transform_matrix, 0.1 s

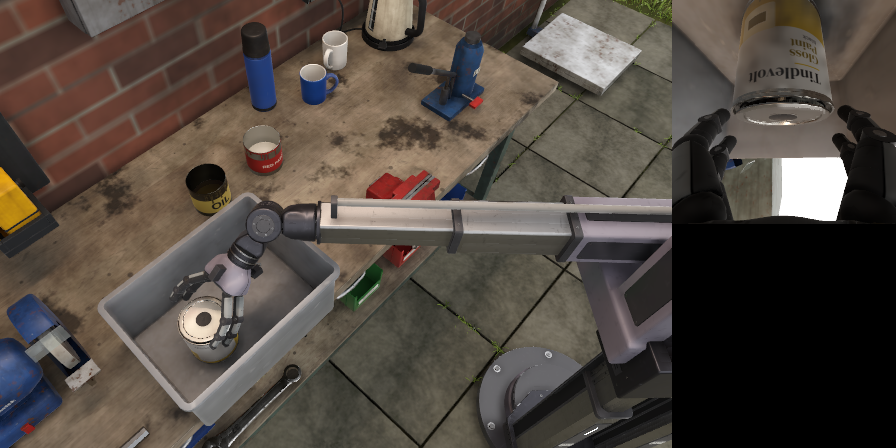R -34 1040 138, -52 58 -63, -74 -68 0, 121, tips 18 -68 146, 18 68 146, -18 67 146, -18 -68 147. Camera -460 781 1110, 56 -2 -83, -2 -100 1
matrix: 0.426 -0.738 -0.524 -0.034 -0.462 -0.675 0.575 1.040 -0.778 -0.003 -0.628 0.138; gripper: 0.121; thumb: 0.018 -0.068 0.146; index: 0.018 0.068 0.146; middle: -0.018 0.067 0.146; ring: -0.018 -0.068 0.147

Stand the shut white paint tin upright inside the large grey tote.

matrix: 0.435 -0.738 -0.516 -0.034 -0.473 -0.675 0.567 1.040 -0.766 -0.002 -0.642 0.162; index: 0.018 0.068 0.147; middle: -0.018 0.068 0.146; ring: -0.018 -0.068 0.146
